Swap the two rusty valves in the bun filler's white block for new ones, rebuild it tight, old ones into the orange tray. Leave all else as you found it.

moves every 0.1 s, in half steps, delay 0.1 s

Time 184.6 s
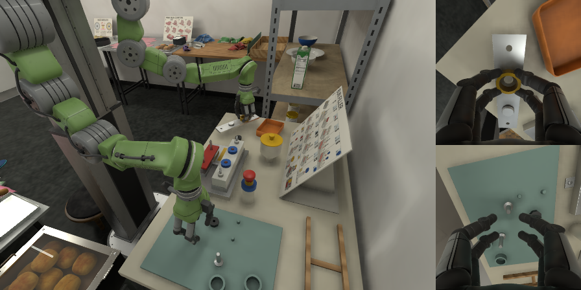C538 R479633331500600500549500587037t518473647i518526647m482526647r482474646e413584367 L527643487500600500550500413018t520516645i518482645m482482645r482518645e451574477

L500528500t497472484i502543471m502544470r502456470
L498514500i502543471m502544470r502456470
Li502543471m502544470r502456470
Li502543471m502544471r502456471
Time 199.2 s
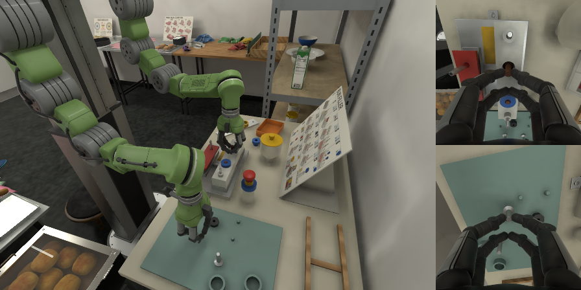C538 R480636331500600500548500588008t518490646i518513646m482506645r482492645e412587368 L507628409500600500593500464007t518511646i518488646m482496644r482507644e446576456

R518424551500506502500t500507497i500489496m500496498r500504498 L501448506500498500500
R529426573500510502500t500508497i500488496m500495498r500505498 L508442513500494500500
R534438592500512500500t500510496i500486494m500493497r500507497 L525444532500484500500
R539450601502514500500t500511495i500485493m500492496r500508496 L542456555500474502500
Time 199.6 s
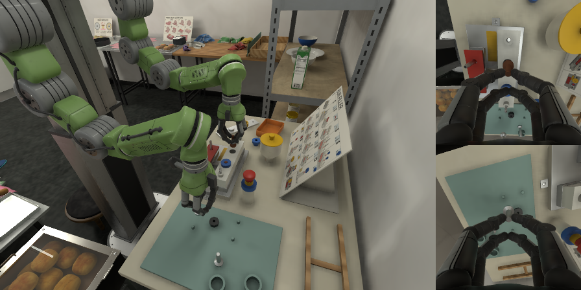C538 R484620343500600499553500584007t518490647i518513647m482505644r482493644e415582370 L508616411501600499595499468007t518511646i518488646m482496644r482507644e447571456

R541460605502514500500t500512495i500483493m500491496r500510496 L559476576502466502500
R542468610502514500500 L572496588502460500500
R542476610502516500500m500491496r500509496 L575514592500456500500
R542482610502516500500t500511495 L573524592500456498500
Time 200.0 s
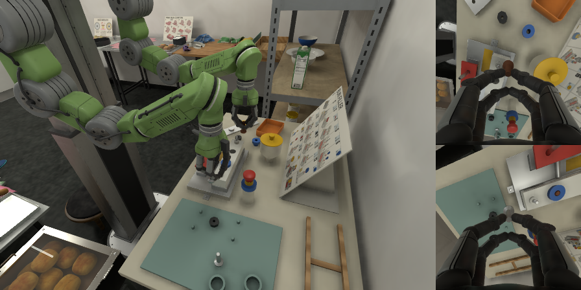C538 R494613366500600499562500578007t518490646i518513646m482505644r482493644e421578375 L522613428499600499600500494007t518511646i518488646m482496644r482507644e453568459

R542488610500516500500 L571532590502458498500
R540494611500514500500 L569536590502458498500
R540504609502514498500 L570540588500458498500
R539512605502514498500 L570544588500460498500
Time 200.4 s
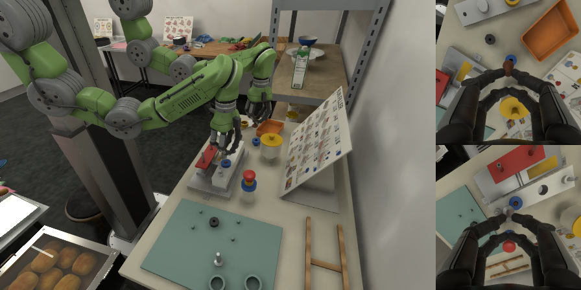C538 R503611390499600499571501570007t518490646i518513647m482505644r482493644e430576383 L538620447499600500597501526007t518511646i518488646m482496644r482507644e463570463

R534520592502514498500 L568548585500460498500
R527528573502510498500 L566550583503460496500
R515532545502506498500 L561548576503462496500
R503532519 L554546567501466496500
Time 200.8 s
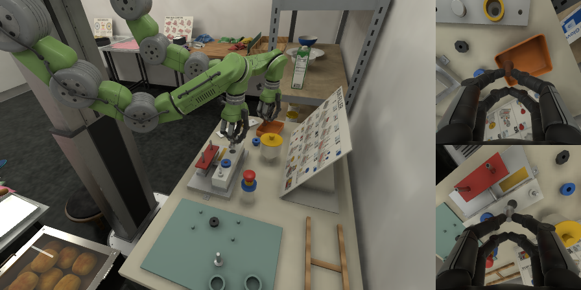C538 R511617409499600499577501564007t518490646i518513647m482505644r482493644e438576392 L554631466499600500584501554007t518511646i518488646m482496644r482507644e475569469

R497520504 L543540551501474496500
R496504497 L529534535501482496500
L513528518501490496500
L503524505
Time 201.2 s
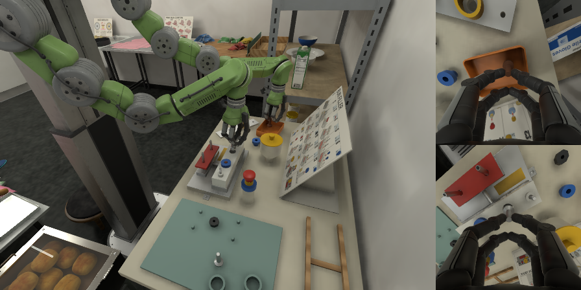C538 R511620410500600500577500563007t518490646i518513647m482505644r482493644e438578393 L562640477499600499574501568007t518511646i518488646m482496644r482507644e486565475

L498514498
hold
hold
hold
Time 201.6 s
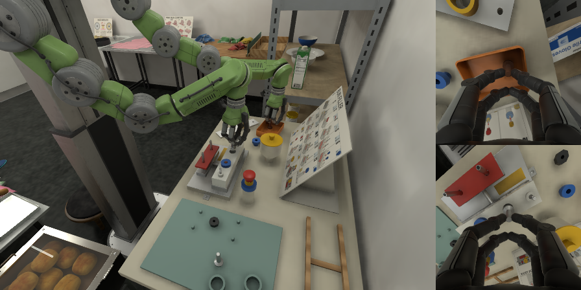C538 R511620410500600500577500563007t518490646i518513647m482505644r482493644e438578393 L563643477500600500573500568007t518510646i518488646m482496644r482507644e486565475

hold
hold
R496498497 L494498497
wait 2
L496498497
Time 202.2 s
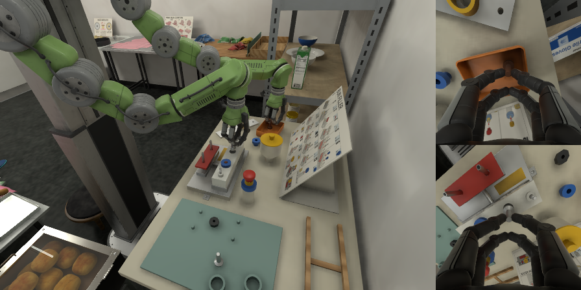C538 R511620410500600500577500563007t518490646i518513647m482505644r482493644e438578393 L563643477500600500573500568007t518510646i518488646m482496644r482507644e486565475

hold
Lt500492497i500512495m500508497r500492497
R496500497 Lt500497499i500504499m500503499r500497499
R496504499 Lt500501500i500499500m500499500r500501500
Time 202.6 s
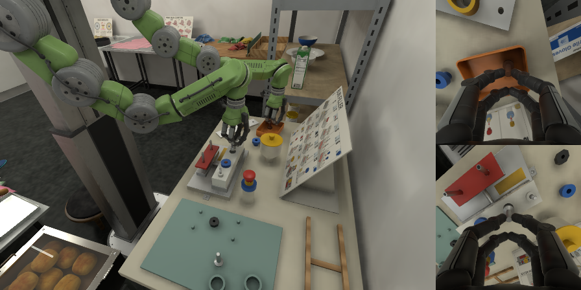C538 R511621410500600500577500563007t518490646i518513647m482505644r482493644e438578393 L563643477500600500573500568008t518511646i518488646m482496644r482508644e486565475

R496512499 Lt500501500r500501500
R496518499 L496496499t500502500i500498500m500498500r500502500
R496524499 L496480499t500502500i500498500m500498500r500502500
R496526497 L494464497500502500500t500506499i500494500m500492500r500506500
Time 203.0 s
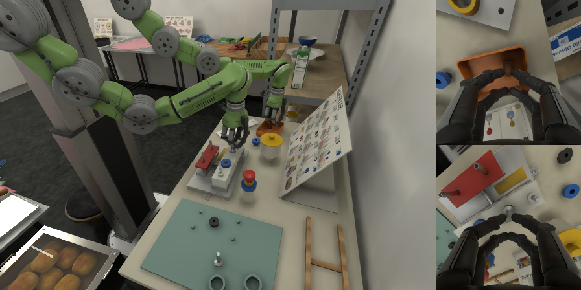C538 R511624410500600500577500563007t518490646i518513647m482505644r482493644e437578393 L563643477500600500573500568012t518513647i518486646m482494644r482509645e486565475

R496528497 L486460486500514500500t500511500i500489500m500484501r500513501
R496528499 L474466472500530500500t500512500i500489500m500483502r500514502
R496524499 L457482453502550500500m500486502r500512502
R496518497 L443496437502568502500
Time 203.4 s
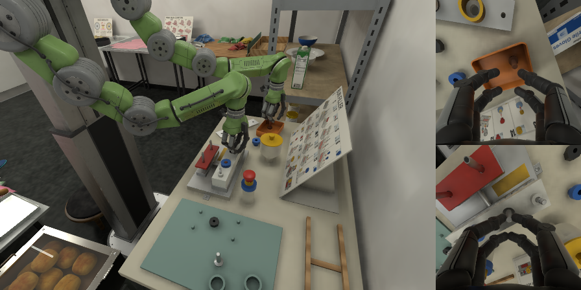C538 R511631410500600500577500563007t518490646i518513647m482505644r482493644e437580392 L559635472501600500583499555033t518524646i518476646m482479646r482521646e482567473

R496508497 L431508423500582502500
L429516420500588500500
L434522427500580500500
L445520439500566502500
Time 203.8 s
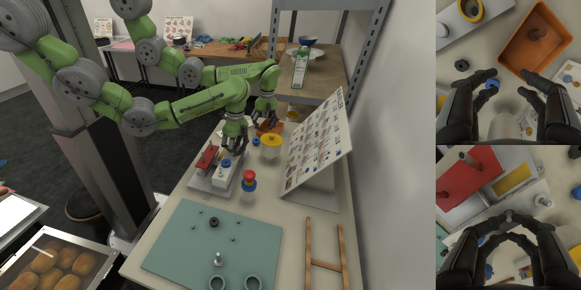C538 R511632410500600500577500563007t518490646i518513647m482505644r482493644e436580392 L545638456501600500600499498037t518527646i518473646m482474646r482526647e469574468

L458516455500550502500
L472510471500534502500
L486504484498516500500
R498498500 L495500495498504500500
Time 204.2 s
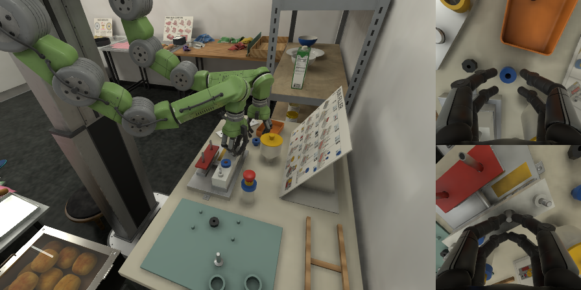C538 R511632410500600500577500563007t518490646i518513647m482505644r482493644e436580392 L538641448500600500594500465037t518527646i518473646m482474646r482526647e462577465

L496500499
hold
Re504512501 L496500499e504510499
L498508500e504512499
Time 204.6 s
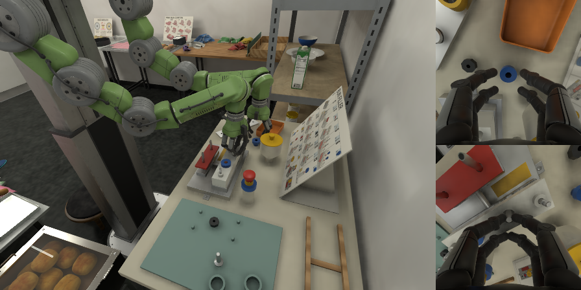C538 R511632410500600500577500563007t518490646i518513647m482505644r482493644e436580392 L537641448500600500594500465037t518527646i518473646m482474646r482526647e462577465

L496520499
L498524498
L498530500
L498524500
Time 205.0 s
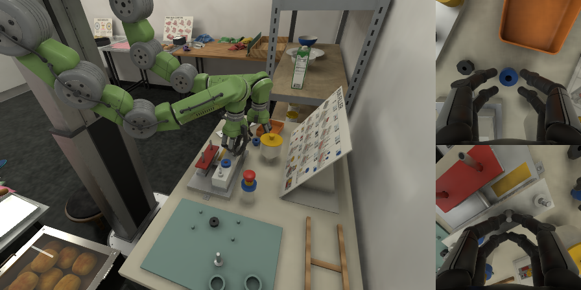C538 R511632410500600500577500563007t518490646i518513647m482505644r482493644e436582392 L537647448500600500594500465037t518527646i518473646m482474646r482526647e462580465

L496516499
hold
hold
L498498500
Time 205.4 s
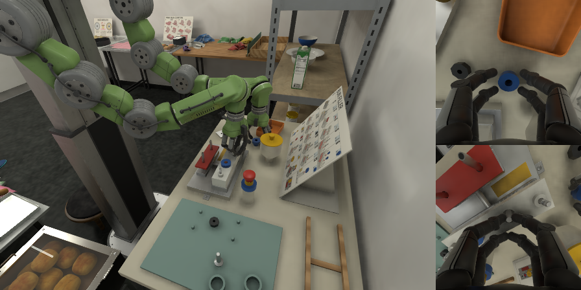C538 R511632410500600500577500563007t518490646i518513647m482505644r482493644e436582392 L537649448500600500594500465037t518527646i518473646m482474646r482526647e462580465

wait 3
Lt500495500i500505500m500505500r500494500
Lt500489500i500511500m500511500r500489500
Lt500489500i500511500m500512500r500488500
Lt500492500m500508500r500496500
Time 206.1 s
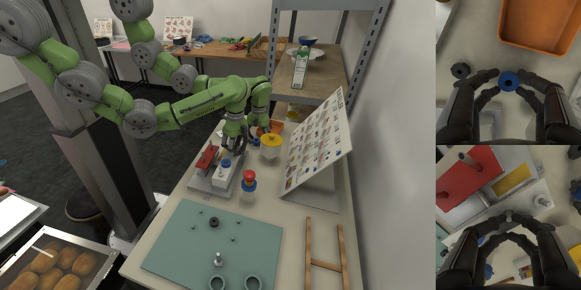C538 R511632410500600500577500563007t518490646i518513647m482505644r482493644e436582392 L537649448500600500594500465021t518518646i518481647m482482647r482518647e462580465

Lt500496499i500506498m500506498r500493498
Lt500493497i500511496m500511496r500488495
Lt500490495i500516493m500516493r500482492
Lm500514494r500484494
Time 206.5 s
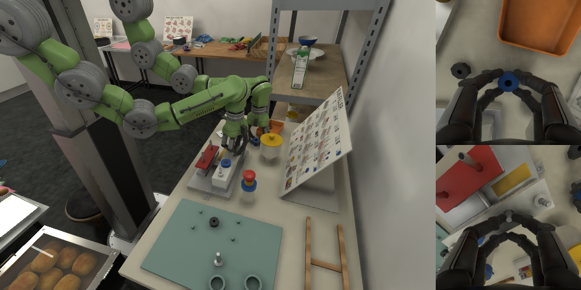C538 R511632410500600500577500563007t518490646i518513647m482505644r482493644e436582392 L537649448500600500594500465013t519514646i518485646m482486646r482514646e462580465

Lr500486494
Li500513495
Lr500486494
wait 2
Rt500505498i500491497m500496498r500504498
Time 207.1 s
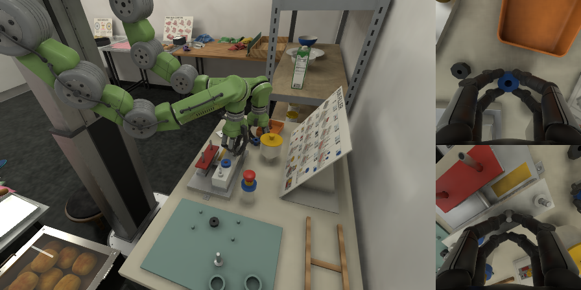C538 R511632410500600500577500563007t518490646i518513647m482505644r482493644e436582392 L537649448500600500594500465012t519513645i518486645m482487645r482514646e462580465

Rt500499500i500499500m500499500r500501500
Ri500501500m500501500r500499500
Rt500499500i500502500m500502500r500498500
Rt500499500i500502500m500502500r500498500
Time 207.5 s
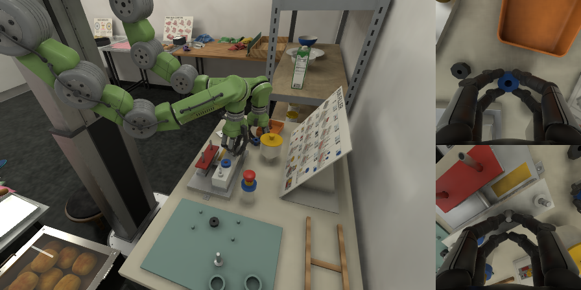C538 R511632410500600500577500563010t518488647i518514647m482506645r482492644e436582392 L537649448500600500594500465011t519513645i518486645m482488645r482514646e462580465

Rt500498500i500503500m500503500r500497500
Rt500492499i500507499m500510501r500491501
Ri500505500m500510502r500491502
Rt500494500i500503500m500509502r500492502 Lt499494498m500510496r500485494
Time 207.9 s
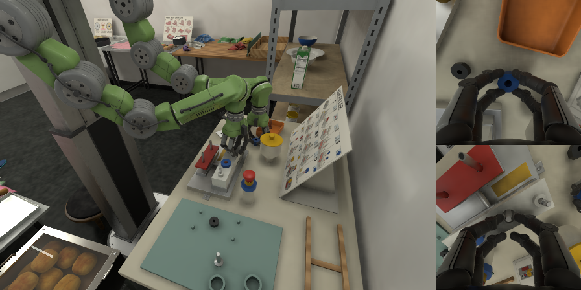C538 R511632410500600500577500563019t518484647i518518647m482512645r482487645e436582392 L537649448500600500594500465011t519512644i518486645m482488645r482513645e462580465

Rm500506501
hold
Rr500498500
R498490500 L496490499
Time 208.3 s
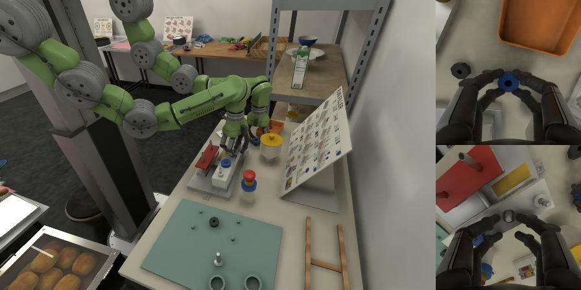C538 R511632410500600500577500563025t518480647i518520647m482519646r482481646e436582392 L537649448500600500594500465012t519513645i518486645m482487645r482513645e462580465

R498472500 L496472499
R497454491 L486454498
R495440481 L466444499
R490438460500496500500 L444438495
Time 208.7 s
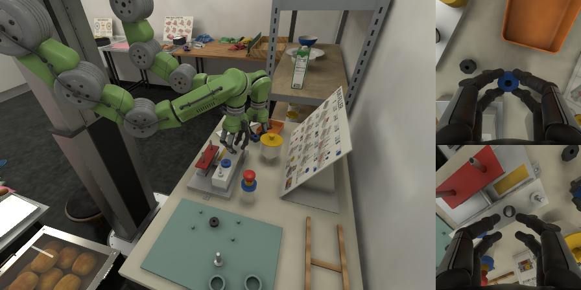C538 R511626409500600500577500563025t518480647i518520647m482520646r482480646e437581392 L535643448500600499594499465012t519514645i518486645m482486645r482513646e460580465

R487442429500492500500 L425434490
R485456403500490502500 L414434481
R482474390500490502500 L412436468
R483488386500490502500 L421440449
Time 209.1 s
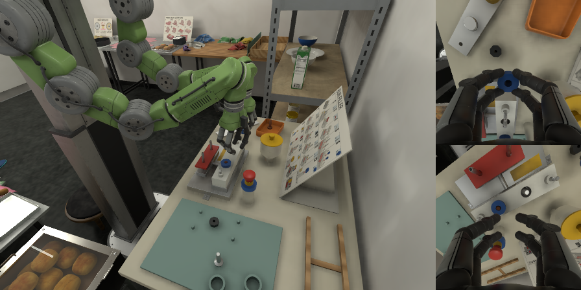C538 R508615393500600501573499568025t518480647i518520647m482520646r482480646e436580387 L519629445501600499594498465012t519514645i518486645m482486645r482513646e447579467

R484498382498488502500 L434446429
R483506384498488500500 L455458412
R483510386498488500500 L477470401i501513495m501512495r501486494
R483514386498490500500 L492486404
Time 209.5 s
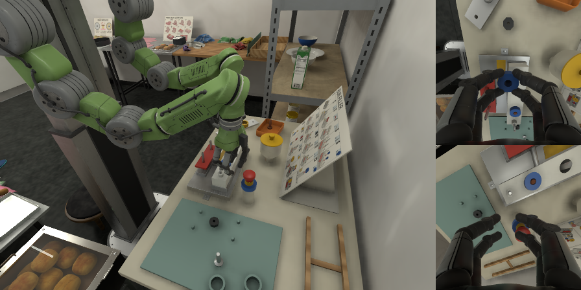C538 R505615368500600500567499574025t518480647i518520647m482520646r482480646e433579377 L507618429501600500594499465012t519514645i518486645m482486645r482513646e440576465

R483518388500490500500 L503504417
R482522390500490500500 L505518442
R484524392498488500500 L503526470
R482528394498488500500 L500522490
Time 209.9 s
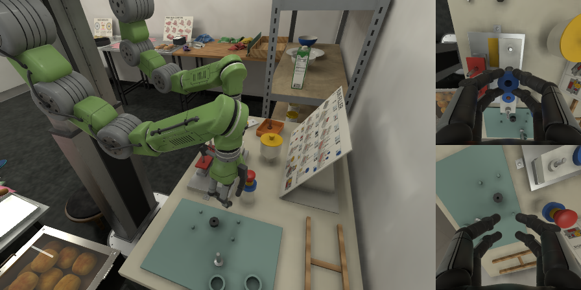C538 R502620343500600501561499579025t518480647i518520647m482520646r482480646e432580368 L508620414500600500594500465012t519514645i518486645m482486645r482513646e446576457

R482532396498490500500 L498510500
R484534405498492500500
R488536417498492500500
R491534438498494500500
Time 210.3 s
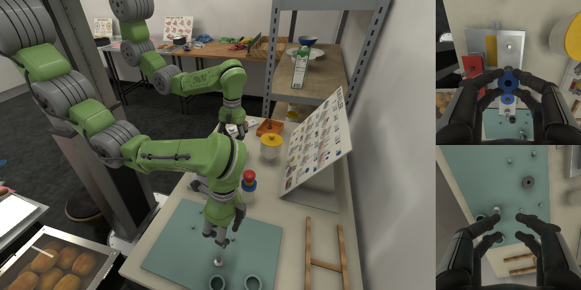C538 R498627321499600501555500584025t518480647i518520647m482520646r482480646e432580358 L508622413500600500594500465012t519514645i518486645m482486645r482513646e447577457

R492530460498496498500
R495520483
R496508497
Re502476500
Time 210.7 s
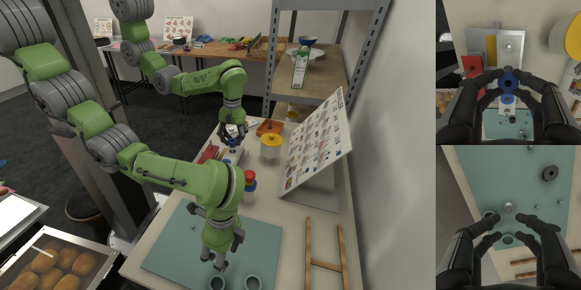C538 R497633313500600501552499585025t518480647i518520647m482520646r482480646e432579354 L508622413500600500594500465012t519514645i518486645m482486645r482513646e447577457

R500498502498500500500 L498498502
hold
R500498502
Li501513495m501512496r501487495
Li501513495m501512496r501487495
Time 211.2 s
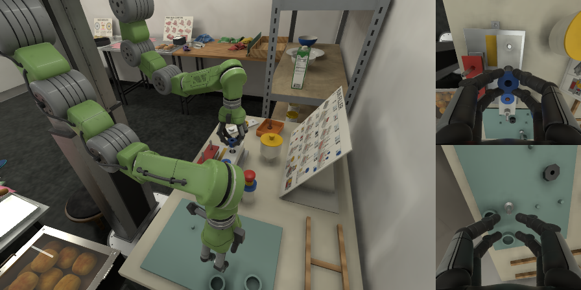C538 R497633313500600500552500585025t518480647i518520647m482520646r482480646e432579354 L508622413500600500594500465012t519514645i518486645m482486645r482513646e447577457

R499496506 L499500504t499492497i501513495m501512496r501487495
L499500506i501513495m501512495r501486494
hold
Li501513495m501512495r501486494
